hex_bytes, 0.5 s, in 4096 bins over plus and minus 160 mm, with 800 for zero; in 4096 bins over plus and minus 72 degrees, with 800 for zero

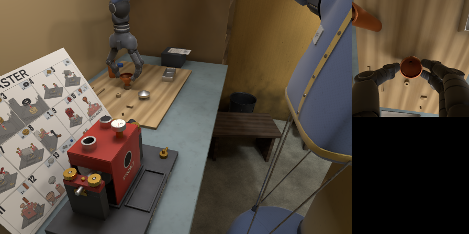R -200 416 962, 0 100 1, 99 0 -17, 49, tips 0 -36 176, 15 35 178, -15 35 178. Camera 1293, 1 55 84, 100 -3 0

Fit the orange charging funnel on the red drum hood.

65A86665E8007FC7BDC678008008008007F3802800800800
